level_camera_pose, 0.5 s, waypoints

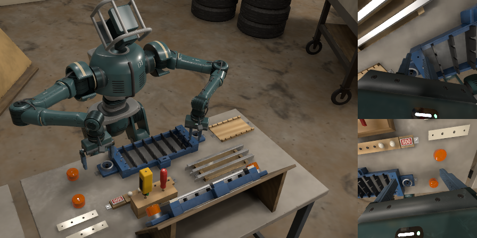R -255 1093 1100, 1 100 0, -80 1 -60, 110. L 161 1202 1400, -1 100 0, -99 -1 14, 32. Base. Camera 1296, 4 61 79, 100 -7 0
R436773525501600500420501440110 L540801600499600500401499514032 B500500500

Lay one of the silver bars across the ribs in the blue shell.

L559801591500600500424500565032
